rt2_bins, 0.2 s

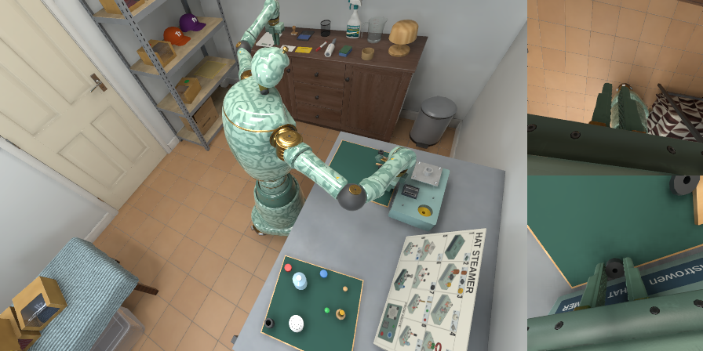R 439 -452 38, 0 -1 -100, 85 52 0, 24. L 364 659 233, -1 0 -100, 62 -78 -1, 11. Base. Camera -110 -863 1072, 4 58 -81, 92 -34 -19

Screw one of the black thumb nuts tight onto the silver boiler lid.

0 127 128 151 128 128 128 214 128 128 128 128 128 128 230 128 128 128
